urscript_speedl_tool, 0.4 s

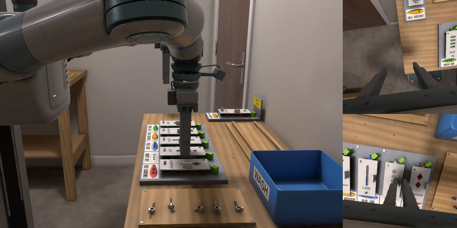R 36 313 738, 0 100 0, 4 0 -100, 15. L -21 215 1233, 0 100 0, 5 0 -100, 80. Base. Camera 350, 0 28 96, 100 0 0

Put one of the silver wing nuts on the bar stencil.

speedl(in_tool([0.001, 0.004, -0.029, 0.00, 0.00, 0.01]), a=5) # right
rq_move(226) # right
speedl(in_tool([0.000, 0.000, 0.000, 0.00, 0.00, 0.00]), a=5) # left
rq_move(95) # left
set_base([0.000, 0.000, 0.000])
